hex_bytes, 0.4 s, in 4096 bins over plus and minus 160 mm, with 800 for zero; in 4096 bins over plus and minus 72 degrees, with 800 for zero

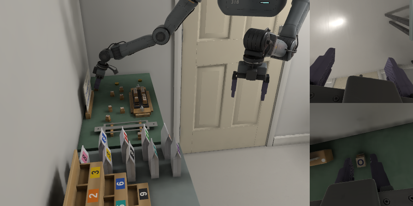R -381 737 1575, -37 93 -4, -9 0 100, 33. L 335 482 920, 0 100 0, -95 0 30, 94. Base. Camera 773, -1 48 87, 100 2 0

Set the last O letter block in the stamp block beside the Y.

800800800800800800E7D800800800800800800000800800800
